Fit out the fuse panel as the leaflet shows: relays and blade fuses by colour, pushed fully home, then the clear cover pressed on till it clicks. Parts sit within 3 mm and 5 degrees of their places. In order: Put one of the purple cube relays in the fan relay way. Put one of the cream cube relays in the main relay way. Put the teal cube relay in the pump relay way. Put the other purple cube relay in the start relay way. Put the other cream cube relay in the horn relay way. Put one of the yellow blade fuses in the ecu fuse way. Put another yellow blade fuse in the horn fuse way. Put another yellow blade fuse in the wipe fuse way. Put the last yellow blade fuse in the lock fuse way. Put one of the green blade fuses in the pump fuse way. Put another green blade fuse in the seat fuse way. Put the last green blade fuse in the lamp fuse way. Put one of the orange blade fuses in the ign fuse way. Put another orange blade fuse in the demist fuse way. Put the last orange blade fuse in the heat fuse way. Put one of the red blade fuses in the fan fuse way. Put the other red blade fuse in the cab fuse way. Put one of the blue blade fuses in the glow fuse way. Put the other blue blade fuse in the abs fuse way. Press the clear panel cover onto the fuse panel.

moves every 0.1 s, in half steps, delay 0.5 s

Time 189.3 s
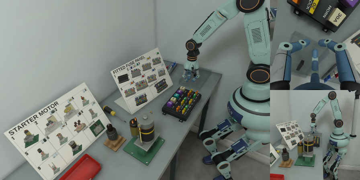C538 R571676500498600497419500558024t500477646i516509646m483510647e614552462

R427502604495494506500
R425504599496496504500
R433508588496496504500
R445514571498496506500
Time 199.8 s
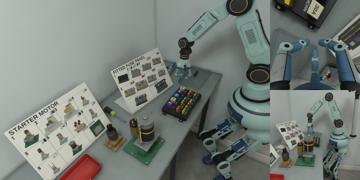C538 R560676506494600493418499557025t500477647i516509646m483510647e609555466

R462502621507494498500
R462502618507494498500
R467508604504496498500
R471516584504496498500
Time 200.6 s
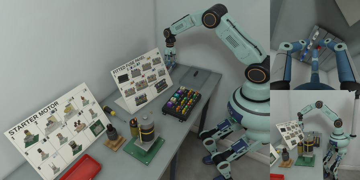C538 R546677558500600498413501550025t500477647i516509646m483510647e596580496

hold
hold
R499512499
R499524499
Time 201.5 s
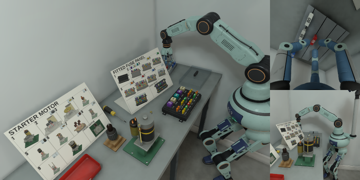C538 R544684565500600500413500549025t500477647i516509646m483510647e593589502

Rt500505500i496498500m504498500
hold
Rt500505500m504497500
Rt500505500i496498500m504497500
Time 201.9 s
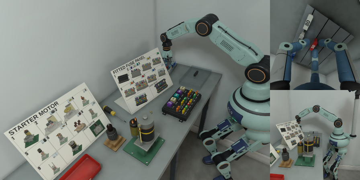C538 R544688565500600500413500549025t500477647i516509646m483510647e592590502

Rt500505500i496498500m504497500
R500496500t500505500i496498500m505497500
R500482500t500500499i496497500m501500500
R500464500t500499499i495496499
R504440493i495496499
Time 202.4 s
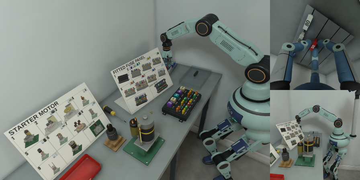C538 R544688565500600500413500549016t500482647i513507646m487507647e592590502

R510424477
R522438442500502500500t500515493i485491489m518489489
R533464412500504500500t500528483i471483473m532481472
R542484393499504499500t500535474i464478457m539477458
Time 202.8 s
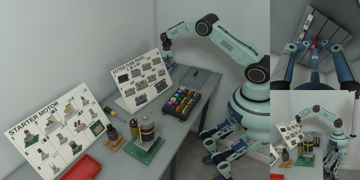C538 R544685565500600500413500549011t500484647i510506647m490507647e593588502

R544494387499504499500t500533476i465479459m536479460
R541498381499504499500t500532477
R538500379499504499500
R532500379499504499500i465478460
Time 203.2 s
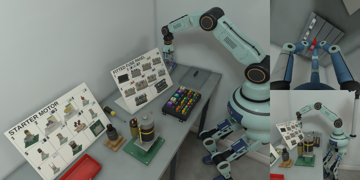C538 R547672556500600500413499550003t500485646i504504645m493504645e598573491

R525500378499504499500
R517500376499504499500
R509500375499504499500
R501500375497504500500
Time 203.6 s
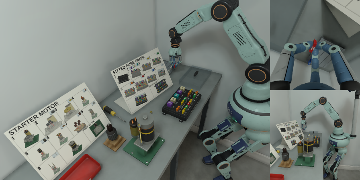C538 R557671531500600501415499553001t500487645i504504645m494504644e606559474

R494500374497506500500
R491500374
R487498379499504499500
R488500390
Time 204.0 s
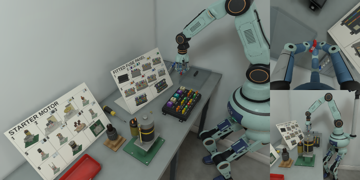C538 R563671504500600501417500555001t500487645i504504645m494504644e613551459

R490504409499504501500
R491512444
R496520475
R497516492
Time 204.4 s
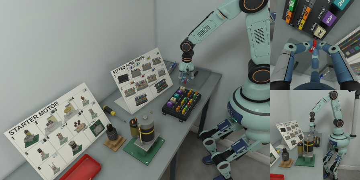C538 R562671477500600501419500558001t500487645i504504645m494504644e619548449

hold
hold
hold
R497514500499500501500
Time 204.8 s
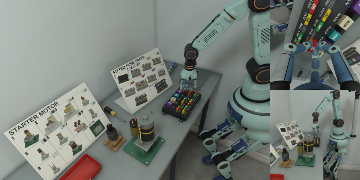C538 R561673460500600501420499560001t500487645i504504645m494504644e619548446

R497528497497502503500
R497530497497502503500
R499526499497502503500
R500518500
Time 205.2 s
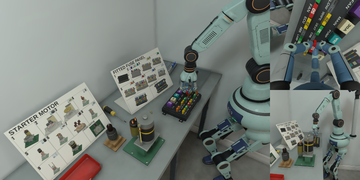C538 R561674460500600500420500560001t500487645i504504645m494504644e619548447

R500512500
hold
R500502500
hold
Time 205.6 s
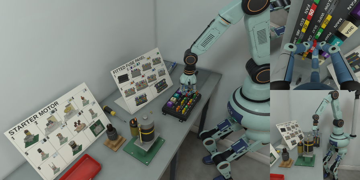C538 R560680459498600498421499561001t500487645i504504645m494504644e614550448

hold
R500510500
R500520500
R500526500t500531478
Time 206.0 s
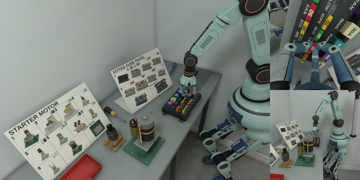C538 R560682459497600498421499561001t500487645i504504645m494504644e613551448

R500526500m535479461
R501528499m535479462
R500526500
R500524500
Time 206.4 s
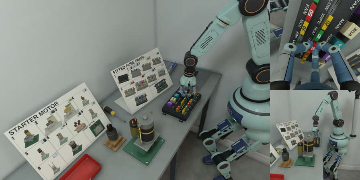C538 R560683459497600498421499561000t500488644i504504644m494504644e612551448

R500522500
R500510500
R500500500
R500498500
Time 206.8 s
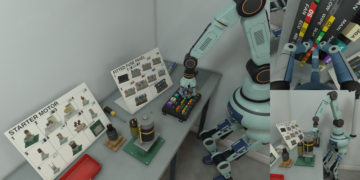C538 R560685459497600498421499561000t500488644i504504644m494504644e611552448

hold
hold
R500506500
R500512500
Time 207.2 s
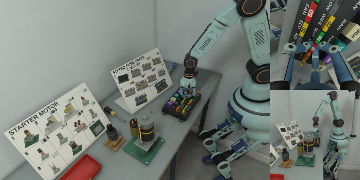C538 R560684459497600498421499561000t500488644i504504644m494504644e611552448

R500518500
R500524500
R500526500
R500530500
hold
R500526500
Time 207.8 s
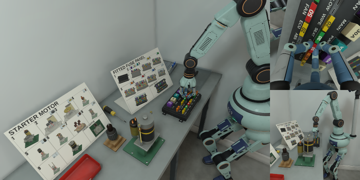C538 R560684459497600498421499561000t500488644i504504644m494504644e611552448

R500512500
R499498501
R499498501
R500498500m535478461
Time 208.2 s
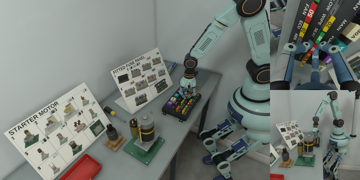C538 R560685459497600498421499561000t500488643i504504644m495505644e610552448

hold
hold
Rt500499497i494494493m506495494
Rt500484498i513505502m489505502
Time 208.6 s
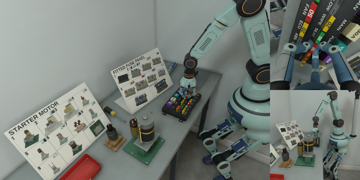C538 R560684459498600498421499561000t500488644i504504645m495504644e611552448

Rt500486497i513506502
Rt500484498
Rt500499502i508504502
Rt500504504i503501501
Rt500507504i501500500
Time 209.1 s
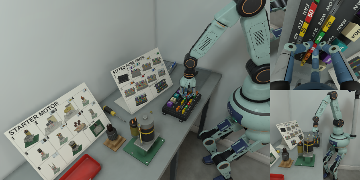C538 R560684459497600498421499561003t500485644i504504644m494504644e611552448

Ri499500500
Rt500502501
hold
Rt500500501
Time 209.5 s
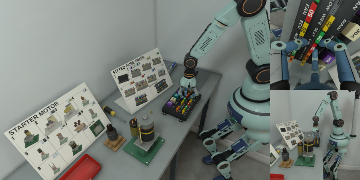C538 R560684459497600498421499561028t500472643i517510647m484509646e611551448

hold
R500498500
R500484500
R502468504
R512462519
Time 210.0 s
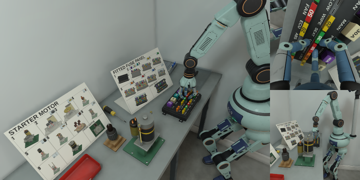C538 R560684459497600498421499561024t500477647i517510647m484509646e611551448

R528468538500498500500
R542480567501496499500
R550494595501496499500
R537500615501496499500
R515502625501496499500
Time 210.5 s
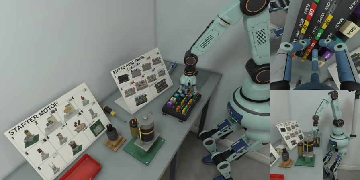C538 R561679461497600498421499561024t500477647i517510647m484509646e616549448

R494502628501496499500
R484502630503494497500
R481502630
R482502629503496500500
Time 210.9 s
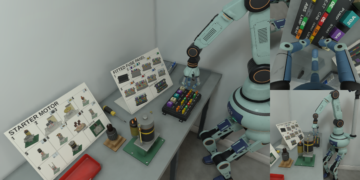C538 R570676480497600498419499559024t500477647i517510647m484509646e620548451

R481502630503494500500
R481502630
R481502630503496500500
R481502627503494500500
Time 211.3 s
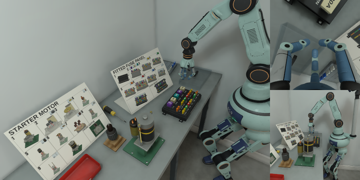C538 R567676508499600498417500556024t500477647i517510647m484509646e612553464

R481502627
R482504626503496500500
R484508614503496500500
R486514592501496499500
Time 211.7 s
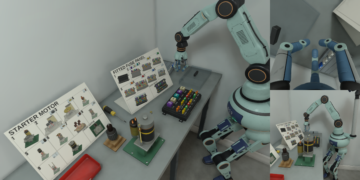C538 R563676536499600499415500553024t500477647i517510647m484509646e605562481

R491524556
R496530523
R499520504
R500508500
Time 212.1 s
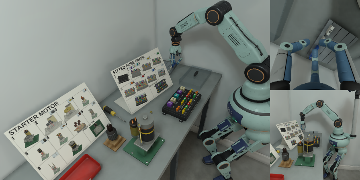C538 R558677563500600499413500550024t500477647i517510647m484509646e601576498

R500502500501500501500
hold
hold
R500510500
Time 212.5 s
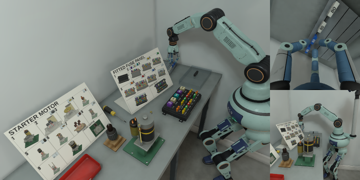C538 R557682570500600499413501549024t500477647i516510647m484509646e599584504

R499522501
R497528500
R499526499
R500516500
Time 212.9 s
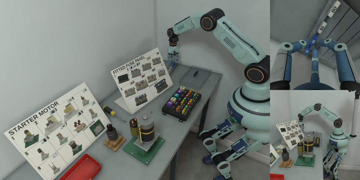C538 R557682570500600500413500549024t500477647i517510647m484509646e599584504

hold
hold
hold
Rt500506500i495497500m504498500
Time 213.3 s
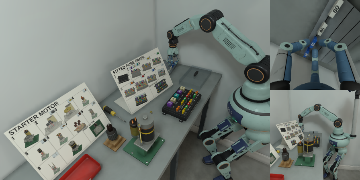C538 R557687571500600500413500549024t500477647i516510647m484509646e598586505

hold
Rt500506500i495497500m504498500
Rt500506500i495497500m504498500
Rt500506500i495497500m504498500
R500498500t500501499i497498499m504497500
R500484500i500499499m505497500
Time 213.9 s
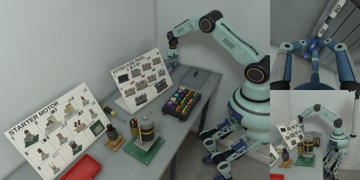C538 R557688571500600500413500549020t500480647i515509647m485509646e598586505

R501466499m505496500
R499440492m505496499
R499424477i498498499m502498498
R494438447500502500500t500515492i482489488m518489486
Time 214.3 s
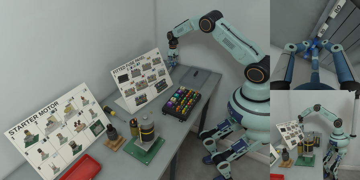C538 R557688571500600500413500549011t500485648i510507648m489507647e598586505

R491464414t500528483i468481472m531481470
R489484392499502499500t500535475i463478459m537477457
R489494383499504499500t500533476i464479461m536478459
R488498380500504500500m535478460
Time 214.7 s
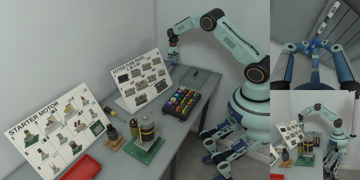C538 R557678569500600500413500549009t500483647i510506647m493505648e600580501

R487500379500504500500
R488500377499504499500t500531477
R488500380
R488500380499504499500
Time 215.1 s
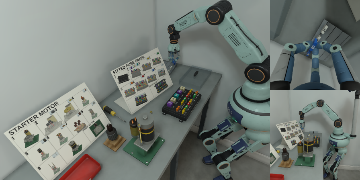C538 R555671550500600500414500550001t500487645i506504644m496504644e602567486

R488500380
R487500382499504501500
R488498380
R487498379497502500500
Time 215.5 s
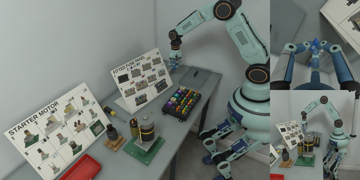C538 R553671523500600501415500553001t500488645i506504644m496504644e605559470

R487500379497504500500
R486500380
R487500382499504499500
R487500382499504499500
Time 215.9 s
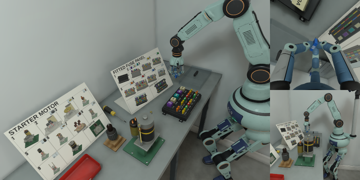C538 R551671496500600501417499555001t500488645i506504644m496504644e609554458

R486500383
R488500396499502501500
R491504414499504501500
R494514447
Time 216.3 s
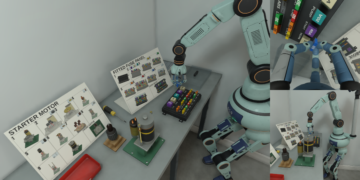C538 R549671470500600501418499557001t500488645i506504644m496504644e612551449

R496520478
R498514496
R500506500
hold
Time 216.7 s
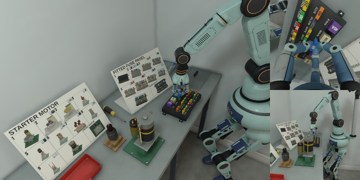C538 R547671445500600501419499559001t500488645i506504644m496504644e612551443

hold
R500508500501500499500
R500516500503502497500
R499524499505502497500
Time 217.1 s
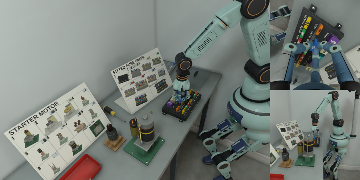C538 R546674441500600500420500560001t500488645i506504644m496504644e610552443

R499528499507504498500
R500522500504502498500
R503514500
R500510500
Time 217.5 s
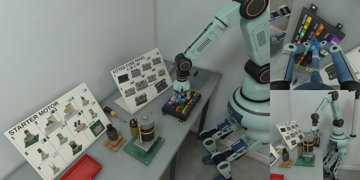C538 R546676441501600501420500560001t500488645i506504644m496504644e608553442

R500508500
hold
hold
R500512500
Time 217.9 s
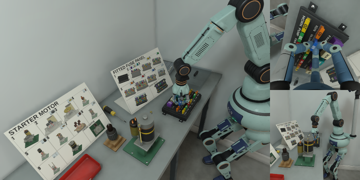C538 R547681440502600504421499561001t500488645i506504644m496504644e605555442

R500522500
R500528500
R501530499t500530478
R501532499
